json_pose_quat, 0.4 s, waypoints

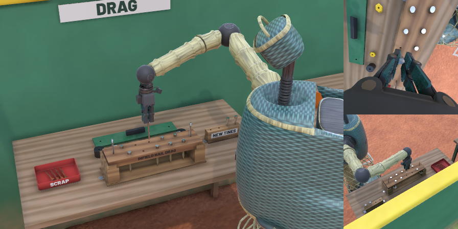R 673 -272 1024, -1 0 -100, -62 78 1, 14. Camera 26 1431 2116, 25 -82 -51, -96 -29 0
{"arm": {"position": [0.673, -0.272, 1.024], "rotation": [0.006, 0.329, -0.944, -0.001], "gripper": 0.014}}

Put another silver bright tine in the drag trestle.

{"arm": {"position": [0.673, -0.272, 0.974], "rotation": [0.001, 0.330, -0.944, -0.003], "gripper": 0.000}}
